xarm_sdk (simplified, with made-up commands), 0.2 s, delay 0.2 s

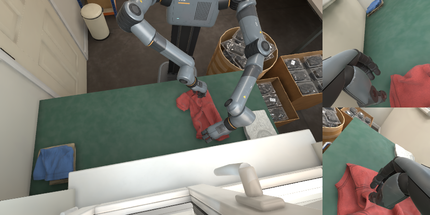R 470 79 84, -1 -2 -100, 1 100 -2, 8, tips 17 34 124, 24 58 125, 6 58 125, -14 58 121. L 725 140 103, 0 0 -100, -51 86 0, 36, tips 17 -20 123, 26 -73 124, 6 -73 125, -15 -73 121. Base. Camera 952 -111 974, -38 -2 -93, -8 100 1
right.set_servo_cartesian([470.3, 78.8, 84.0, -179.0, -0.4, 179.4])
right.set_gripper_position(67)
right.move_thumb(16.8, 33.6, 123.5)
right.move_index(24.4, 57.6, 124.8)
right.move_middle(5.6, 57.6, 124.6)
right.move_ring(-13.6, 58.0, 121.1)
left.set_servo_cartesian([724.6, 139.6, 103.3, 179.9, -0.2, -149.1])
left.set_gripper_position(321)
left.move_thumb(17.0, -20.2, 123.4)
left.move_index(25.9, -73.3, 124.3)
left.move_middle(5.6, -72.7, 124.8)
left.move_ring(-14.9, -73.3, 120.7)
base.move(0.0, 0.0, 0.0)

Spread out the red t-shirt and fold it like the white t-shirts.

right.set_servo_cartesian([461.0, 111.4, 62.1, -179.0, -0.2, 180.4])
right.set_gripper_position(29)
right.move_thumb(16.9, 36.1, 123.5)
right.move_index(24.4, 56.6, 124.8)
right.move_middle(5.6, 56.6, 124.6)
right.move_ring(-13.8, 57.7, 121.1)
left.set_servo_cartesian([724.8, 139.8, 103.2, 180.0, -0.3, -149.1])
left.set_gripper_position(325)
left.move_thumb(17.1, -20.0, 123.5)
left.move_index(26.2, -73.8, 124.9)
left.move_middle(5.6, -72.6, 124.8)
left.move_ring(-15.4, -73.4, 120.7)
